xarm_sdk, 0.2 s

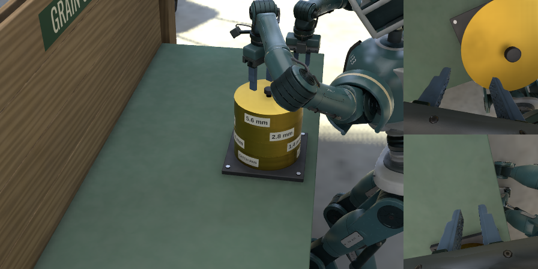R 350 -128 168, 0 -1 -100, -97 -26 1, 24. L 316 256 315, -1 -1 -100, -26 -97 1, 60. Base. Camera -326 1611 1156, 44 -70 -56, -86 -51 -2
right.set_servo_cartesian([350.4, -128.2, 168.0, 179.7, -0.3, -74.9])
right.set_gripper_position(188)
left.set_servo_cartesian([316.0, 255.8, 315.4, 179.5, 0.3, -14.9])
left.set_gripper_position(461)
base.move(0.0, 0.0, 0.0)

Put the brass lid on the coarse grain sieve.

finish()
